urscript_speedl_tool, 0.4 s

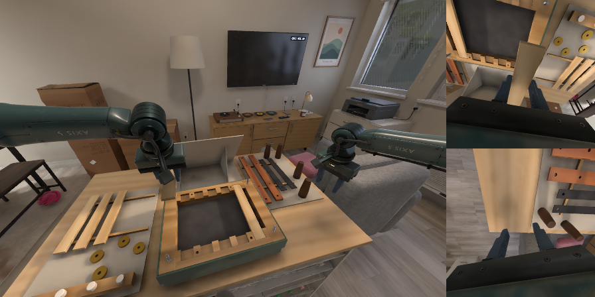R 382 393 400, 12 99 8, -49 -1 87, 50. L -159 305 335, -7 96 29, -97 -1 -23, 35. Base. Camera 583, 0 52 86, 100 0 0

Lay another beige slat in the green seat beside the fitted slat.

speedl(in_tool([0.000, 0.000, 0.000, 0.00, 0.00, 0.00]), a=5) # right
rq_move(140) # right
speedl(in_tool([0.073, -0.226, -0.008, -0.02, 0.00, -0.02]), a=5) # left
rq_move(254) # left
set_base([0.000, 0.000, 0.000])
